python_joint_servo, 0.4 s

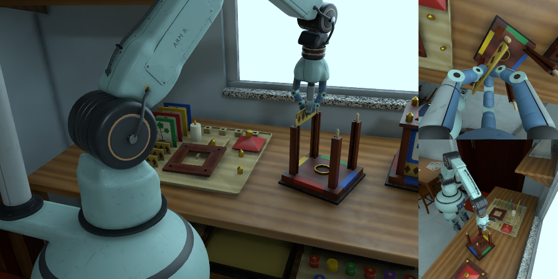R joints 27 39 80 6 58 79, 529 -258 212, 2 5 -100, -33 -94 -6, 1, tips 0 -10 147, 5 5 146, -7 5 145. Torso joints 322. Base. Camera -539 -408 660, 82 35 -45, 36 -93 -6
arm.servo_j([0.478, 0.688, 1.393, 0.103, 1.006, 1.372])
arm.gripper.move(0.001)
arm.move_thumb(0.000, -0.010, 0.147)
arm.move_index(0.005, 0.005, 0.146)
arm.move_middle(-0.007, 0.005, 0.145)
torso.move(0.322)
base.move(0.000, 0.000, 0.000)

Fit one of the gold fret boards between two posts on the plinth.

arm.servo_j([0.458, 0.747, 1.425, 0.058, 0.908, 1.412])
arm.gripper.move(0.000)
arm.move_thumb(0.000, 0.004, 0.139)
arm.move_index(-0.009, -0.005, 0.136)
arm.move_middle(0.007, -0.004, 0.136)
